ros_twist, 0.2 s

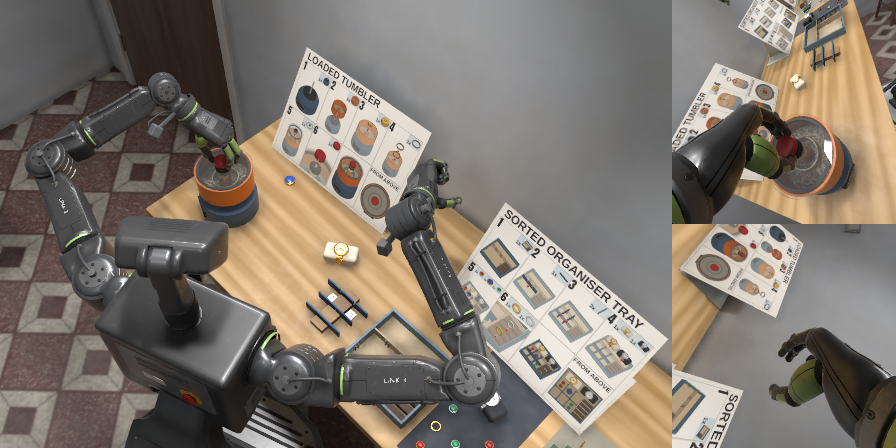R 500 -329 357, 64 -54 -55, 64 77 0, 46, tips 15 16 124, 24 77 125, 6 77 126, -10 40 66, -21 39 60. L 477 226 187, 2 -4 -100, -15 99 -4, 29, tips 15 -25 124, 24 -69 125, 6 -70 125, -10 -42 57, -22 -41 51. Base. Camera -410 -533 1522, 51 26 -82, 44 -90 -1

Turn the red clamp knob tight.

right_twist: {linear: {x: 0.002, y: -0.002, z: -0.001}, angular: {x: 0.00, y: 0.00, z: 0.00}}
right_gripper: {position: 0.045}
right_thumb: {thumb_x: 0.000, thumb_y: 0.000, thumb_z: 0.000}
right_index: {index_x: 0.000, index_y: 0.000, index_z: 0.000}
right_middle: {middle_x: 0.000, middle_y: 0.000, middle_z: 0.000}
right_ring: {ring_x: 0.000, ring_y: 0.000, ring_z: 0.000}
right_little: {little_x: 0.000, little_y: 0.000, little_z: 0.000}
left_twist: {linear: {x: 0.002, y: 0.001, z: -0.001}, angular: {x: -0.01, y: 0.00, z: 0.74}}
left_gripper: {position: 0.029}
left_thumb: {thumb_x: -0.002, thumb_y: 0.031, thumb_z: 0.005}
left_index: {index_x: 0.004, index_y: -0.032, index_z: 0.006}
left_middle: {middle_x: -0.002, middle_y: -0.030, middle_z: 0.009}
left_ring: {ring_x: 0.000, ring_y: 0.000, ring_z: 0.000}
left_little: {little_x: 0.000, little_y: 0.000, little_z: 0.000}
cmd_vel: {linear: {x: 0.000, y: 0.000}, angular: {z: 0.00}}
